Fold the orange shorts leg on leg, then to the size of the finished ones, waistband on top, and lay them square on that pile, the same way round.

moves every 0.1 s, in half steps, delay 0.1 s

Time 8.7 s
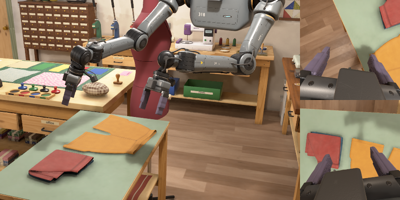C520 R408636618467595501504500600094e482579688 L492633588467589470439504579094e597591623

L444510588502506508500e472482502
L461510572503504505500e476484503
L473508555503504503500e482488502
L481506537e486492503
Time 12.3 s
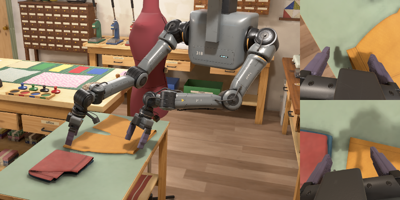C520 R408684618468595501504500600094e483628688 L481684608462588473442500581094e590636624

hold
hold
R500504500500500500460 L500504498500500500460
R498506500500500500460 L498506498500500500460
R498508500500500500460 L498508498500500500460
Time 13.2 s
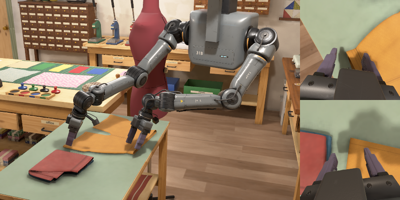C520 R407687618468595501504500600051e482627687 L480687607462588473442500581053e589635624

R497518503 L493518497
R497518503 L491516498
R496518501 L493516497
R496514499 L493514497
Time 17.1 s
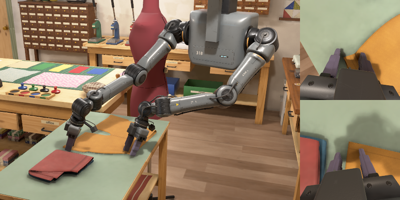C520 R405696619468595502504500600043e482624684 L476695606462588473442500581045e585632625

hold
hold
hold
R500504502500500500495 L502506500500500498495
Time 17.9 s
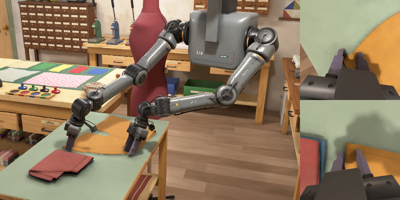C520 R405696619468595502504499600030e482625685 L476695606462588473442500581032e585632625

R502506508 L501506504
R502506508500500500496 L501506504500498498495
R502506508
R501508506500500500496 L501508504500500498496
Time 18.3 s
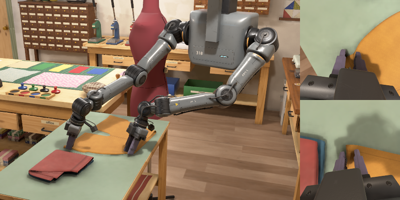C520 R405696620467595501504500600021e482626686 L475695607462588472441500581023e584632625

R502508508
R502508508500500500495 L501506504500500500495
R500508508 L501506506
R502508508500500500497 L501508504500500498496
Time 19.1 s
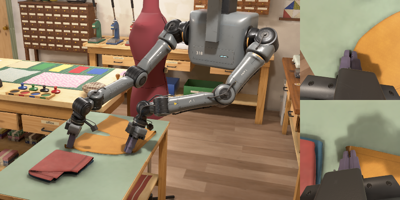C520 R405696621467595501504500600004e482628688 L474695608461588472442500581005e584631626

R500508510 L501506506
R502508510
R502508508
L503508503
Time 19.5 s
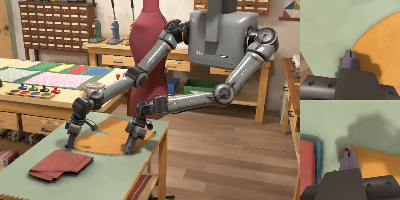C520 R405696622467594501504501600002e482629689 L474695608462588472442501581002e583631626

hold
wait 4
R506482517500502500500 L506492509500500500500
R512456526498502500500 L510476516498500500500
R512448528496502499500 L510470516496500499500
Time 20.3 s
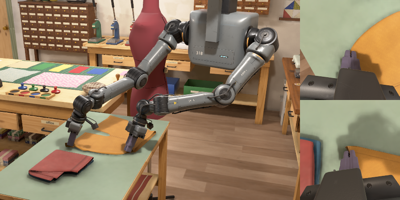C520 R406691625467594500505501600002e484633693 L475692610462588471441501581002e584632626

R511452524496502499500 L505470513494500499500
R509456523496502499500 L505474513494500499500
R511460524494502499500 L508478517493500497500
R511464524494502499500 L507480515493498497500
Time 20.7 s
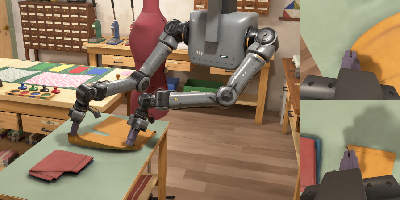C520 R409681630468595497506506600002e487639700 L477686613462587467442505581002e586634626

R511466524496502499500 L507480515493498497500
R511468524496502499500 L507482515493500497500
R511470522496502499500 L507482515493500497500
R511470524496502499500 L507482515493498497500
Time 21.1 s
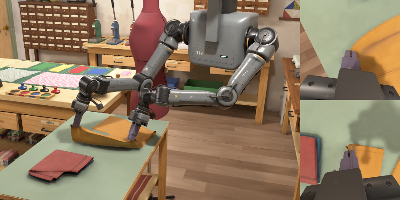C520 R412673636468595493508510599002e490643703 L478681617464585462441511580002e586634626

R509470525494502499500 L507482513493498497500
R511474524494502499500 L507484513493498497500
R513476522494500499500 L507486515493498497500
R511476522494500501500 L505484515495500497500
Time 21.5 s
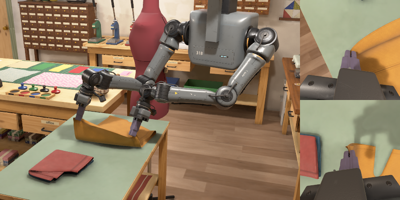C520 R414667641469594489508514599002e494646705 L480678620466584458440515579002e586634627

R509476525495502503500 L507486513495500497500
R511476522493502504500 L507486515493498497500
R513478524492502502500 L507488515493498497500
R511480524492502502500 L507488515493498497500
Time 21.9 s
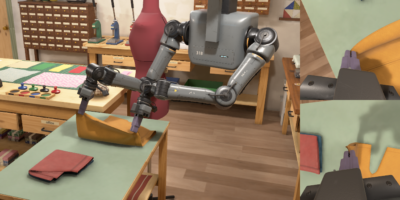C520 R417662646466593484509520598002e498649708 L481675623468583454440520577002e586634627

R511480522494502501500 L507488515
R511480522494502501500 L505488515496500499500
R511480524495502503500 L507490515
R511484524495502503500 L507488515498500500500
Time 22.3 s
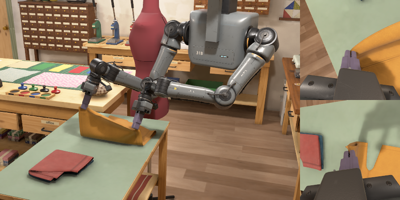C520 R419657652465591480510525596002e503651709 L483672626469581451440523577002e585634628

R511486524495502503500 L507490513
R511486522495502503500 L507492513
R511484522495502503500 L507492515
R511486524494502501500 L507492515
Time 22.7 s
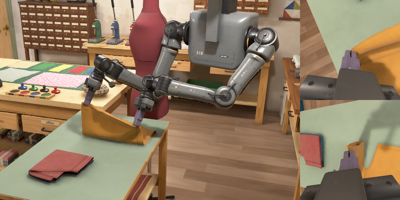C520 R422654657462590477511529595002e507653711 L484670630469581451440523576002e586635629

R511490524494502501500 L507494515500502498500
R511490524495502503500 L507496515
R511492524495502503500 L507494515
R511494524494502501500 L507494513
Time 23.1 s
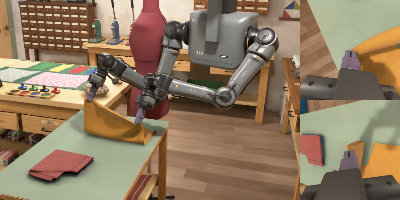C520 R425652663460588474512533594002e512655711 L486669633469581451441523577002e587637630

R511494520494502501500 L507498513
R505496513 L504500507
hold
hold
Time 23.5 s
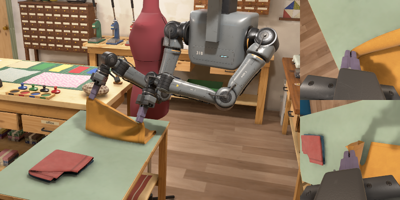C520 R426651666459587472512536593002e516656711 L487669635469581451441523577002e587637631

hold
hold
hold
R500500498
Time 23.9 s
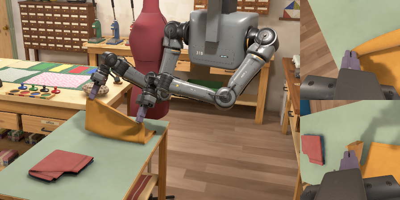C520 R426651666459587472512536593002e516656711 L487669635469581451441523577002e587637631

R500498498
hold
hold
hold
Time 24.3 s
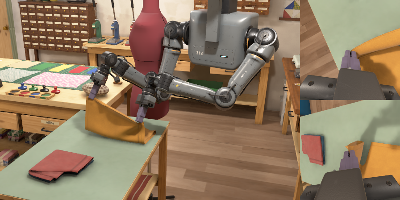C520 R426651665459587472512536593002e515656711 L487669635469581451441523577002e587637631

hold
hold
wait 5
R506502511504494501500e510502492 L506500507501494504500
R513502524508490500500e515502493 L509500514504490507500
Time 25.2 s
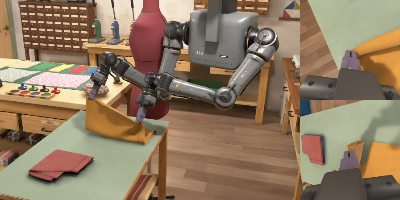C520 R426651666459587472512535593002e516656710 L487669635469581451440523577002e587637631

R517504529506494499500e515504501 L512504518503492503500
R515506532503500497500 L512504516
R516508533501504496500 L510504518
R516510533501504496500 L512506518
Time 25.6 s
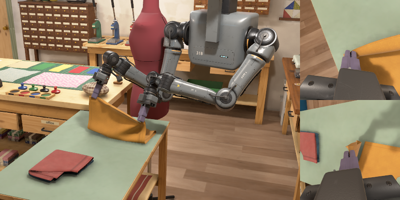C520 R430652672461589474509531595002e520657711 L489669639469581451436520574002e588639632

R516512535503502495500 L513506520500500500500
R516514535503504495500 L513508520
R516516535501504496500 L513510520502500500500
R516518535501504496500 L513510520
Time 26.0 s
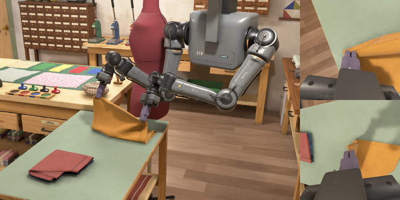C520 R433655680464590477513530595002e525658713 L492671643468581451436520574002e590640633

R517520533503504495500 L512510518502500500500
R516520533503504495500 L512512518502500500500
R516522535501504496500 L513514520504500499500
R517524533501504496500 L512514518
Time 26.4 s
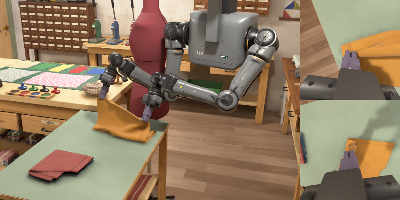C520 R437659688467592479517528595002e530659714 L495673648468582453436518575002e592642634

R515526532503504495500 L512514518502500500500
R513528532503504495500 L510514516
R515528530503502495500 L510516516502500500500
R514528528503504495500 L512518516
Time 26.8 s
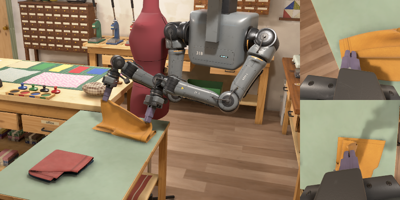C520 R441665695469593481520526595002e536659716 L497676651468583454436517575002e593643635

R512530526501504496500 L511518514502500500500
R512530526501504496500 L509516514
R511532524503504495500 L509518512502500500500
R511532524503504495500 L506518511504500499500
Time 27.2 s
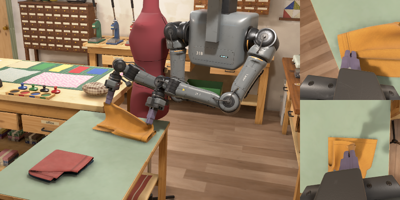C520 R444672701472595483523524594002e540659718 L499680655468584456436516575002e594644635

R509532523503504495500 L506518511
R508532519503504495500 L506518511502500500500
R508532517501504496500 L506518509
R507532515501504496500 L506518507502500500500
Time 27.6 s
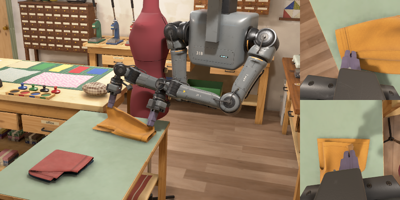C520 R446679705476596486527521594002e544659719 L501685657468585458436514576002e595645635

R507532513503504495500 L506518507502502500500
R505530513503504495500 L506518507502502500500
R502528510503502495500 L505516505502500500500
R501528506501502496500 L502516502
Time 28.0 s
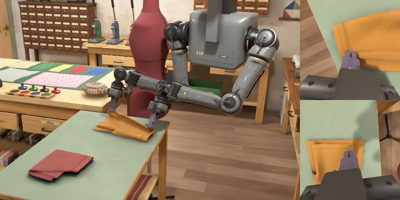C520 R447686708479597488530518593002e545659721 L502688659468585459437513577002e597646635

R501526506501504496500 L500516502502500498500
R503522503503504497500 L502512502503500497500
R500512502 L502506500502500500500
R500504502
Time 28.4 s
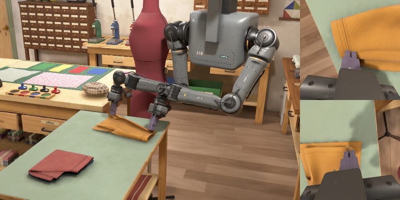C520 R448692709481598490533516593002e545660723 L502691660469587461437512577002e597646636

L500500498
hold
hold
R498486498498500502500 L500492498498500498500
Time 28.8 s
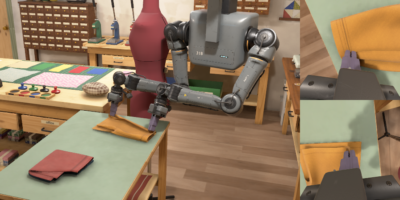C520 R448692709481598490533516593002e546659723 L502691659468586461437512577002e597646636

R497470495495498507500 L499484496
R494460489495496507500 L496478493496500499500
R492456483495496507500 L496476491
R487452478496496509500 L492474490496502499500
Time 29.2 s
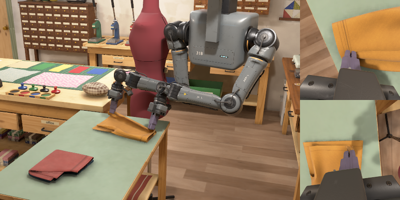C520 R447685707477596487530520593002e545659719 L501688658469586459438514577002e596646636

R486450472496496509500 L491472486496502499500
R483450467497496507500 L490472482496500499500
R480450463495496507500e470500484 L489472480496500499500
R477448460495496507500e469498480 L487472478496500499500
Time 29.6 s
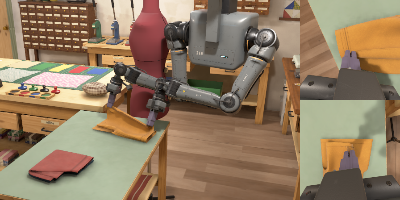C520 R443674701472594483526524594002e540659717 L499682655469585457439517577002e594644635

R478450456495496507500 L487472476496500499500
R475452452495496507500 L484474475496502499500
R475456450495496507500 L484476473496502499500
R474460448495496507500 L484478473496500501500
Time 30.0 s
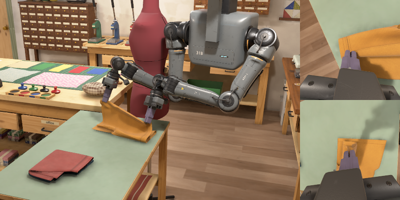C520 R438663691467592479522529593002e531659715 L496676650469584455439519577002e592642634

R474464446495496507500 L484480473496500501500
R472468447495496507500 L482482473
R472470449497496507500 L482484473498500498500
R475476450497496507500 L484486473496502499500
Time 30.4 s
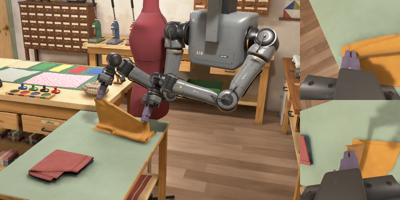C520 R432655679463590476517532593002e522658713 L492671643469583453440521577002e590640633

R478482454495496505500 L486490474
R480488457495496505500 L489494478498500500500
R482492465497498505500 L490496482498500498500
R490496482 L494498491
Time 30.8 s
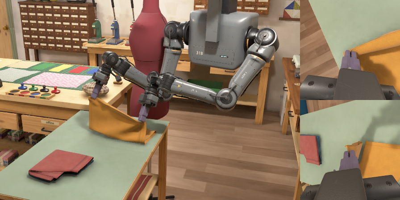C520 R427651669460588473513535593002e517656711 L489669638469582451440523577002e588638632

R499500496
R504502509 L503500505
R508502519500500498500 L506502511
R511506524502500498500 L507504515502500502500
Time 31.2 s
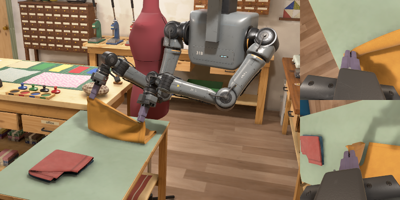C520 R427651669460587472513536592002e518656710 L489669638469582451440524577002e588638632

R514510526502502498500 L508504517
R513510530502502498500 L510506516
R513512532501502496500 L510508518502498500500
R515516532501502496500 L510510518
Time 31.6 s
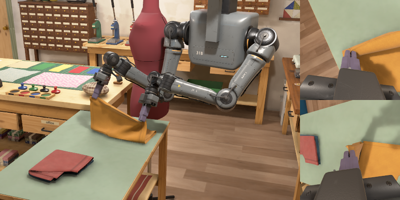C520 R430653675461588473515534593002e522657711 L491670642469582452440522577002e589640633

R517520531503502495500 L511512520
R516522533 L513512520502500500500
R516524535501502496500 L513512520
R516526533501502496500 L513516520502498500500
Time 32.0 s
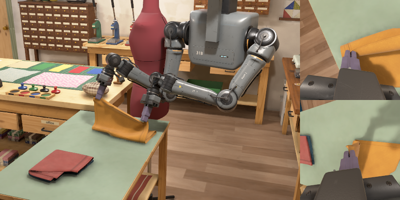C520 R434659683464590475518533593002e528658713 L494673647469583453440521577002e591641634

R515528532501502496500 L511516520502498502500
R516530533503502495500 L511516520
R515532532503502495500 L510518518502500500500
R513532532502502498500 L510518518
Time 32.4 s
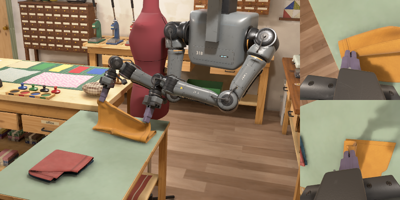C520 R437664690467592477520531593002e534659714 L496677651469583454439519577002e592642635

R513534530502502498500 L510518518502500502500
R514534528503502495500 L510518516502498502500
R512536526503502495500 L507520515504498499500
R509536525501502496500 L507520515
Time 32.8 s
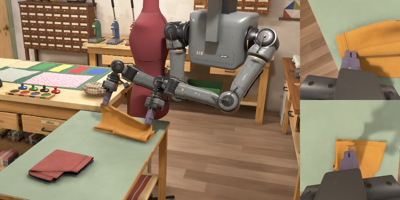C520 R440672696469593479522528593002e539659714 L498681655469584455438518577002e593644635

R511536522501504496500 L509520514502500502500
R511536520501504496500 L506520511
R509536521503502495500e513502512 L506520509502500500500
R507534515503502495500e509502514 L504520509502498500500
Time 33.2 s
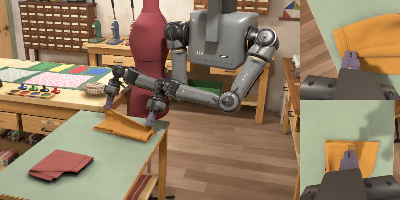C520 R442681702473594481525526593002e543659715 L499686658468585457438516577002e594644636

R507534513503502495500e508502510 L506520509502498502500
R506532511501502496500e506500507 L503516505502500502500
R504530509501504496500e504500507 L503516503504500499500
R501526506503504495500 L503514503504498499500
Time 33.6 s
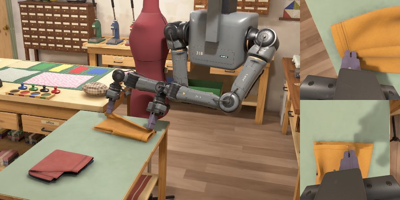C520 R443688704475595482527524593002e545659717 L500689659468585458437514577002e595645636

R501520504503502495500 L501512504502498502500
R500512502
hold
hold
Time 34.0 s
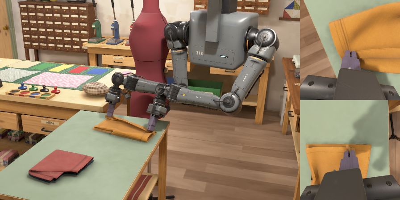C520 R444692705478596484529522593002e544659718 L500691660468586459437513576002e595645636

hold
R500500500500500500515 L500500500500500500513
hold
hold
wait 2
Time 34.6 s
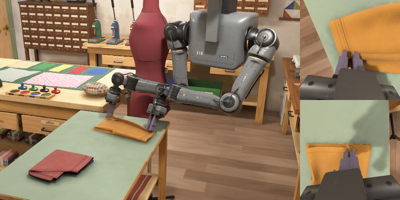C520 R444692705478596484529522593016e544659718 L500691660468586459437512576015e596645636

hold
R500500500500500500508 L500500500500500500507
R500498502 L500500502
R503498505502502498509 L501500504500500500507
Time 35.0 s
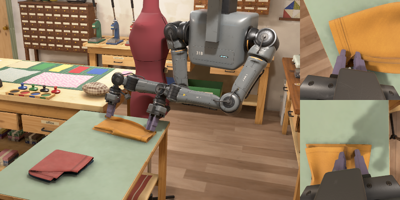C520 R444692705478596484529522593025e544659718 L500691660468586459437513576022e596645636

R504500509503504495500 L500500508
R505500513503504495509 L501498512500500500507
R508500517505502493500 L501498516
R510500518505504493509 L501500516500500500508
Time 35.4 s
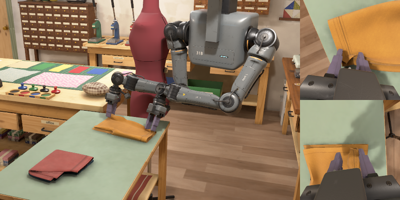C520 R445691707481597487533518593043e543659721 L501691662468586459437512576036e595645637

R508500519505504493500 L500500516
R508500517505504493500 L500498516
R505500515505504495500 L499498515
R505500515505502495500 L501498512
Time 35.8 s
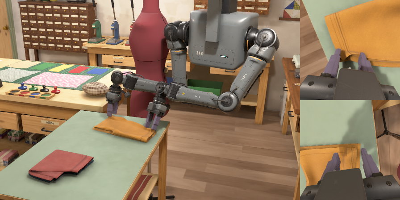C520 R447691711485598491536514592052e542660725 L500691665468586459437512576044e594645639

R505500511503502495500 L502500510
R503500505502502498500 L501500506
L500500502
hold
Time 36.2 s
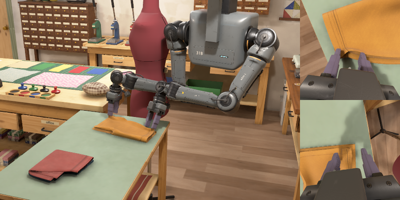C520 R447691713488599493538511592052e541660726 L501691667468586459437513576044e593645639

hold
R500480500500500500504 L500476500
R500460500 L502452498
R498458498 L504450491502500500500
